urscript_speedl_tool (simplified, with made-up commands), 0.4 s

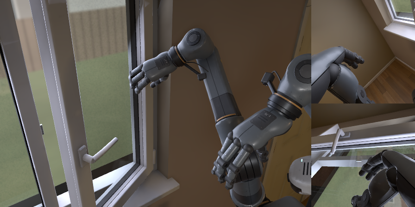R -32 403 837, -39 76 53, -84 -4 -55, 45, tips 17 17 124, 26 78 125, 6 79 124, -16 80 121. L 185 409 466, 0 100 0, 91 0 42, 96, tips 17 13 122, 29 -106 124, 6 -107 125, -18 -107 121. Camera 2280, 0 49 87, 100 0 0

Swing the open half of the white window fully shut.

right: speedl(in_tool([-0.003, 0.000, 0.007, 0.00, -0.09, -0.04]), a=5)
right: rq_move(128)
right: set_thumb([0.000, 0.000, 0.000])
right: set_index([0.000, 0.000, 0.000])
right: set_middle([0.000, 0.000, 0.000])
right: set_ring([0.000, 0.000, 0.000])
left: speedl(in_tool([0.000, 0.000, 0.000, 0.00, 0.00, 0.00]), a=5)
left: rq_move(0)
left: set_thumb([0.000, 0.000, 0.000])
left: set_index([0.000, 0.000, 0.000])
left: set_middle([0.000, 0.000, 0.000])
left: set_ring([0.000, 0.000, 0.000])
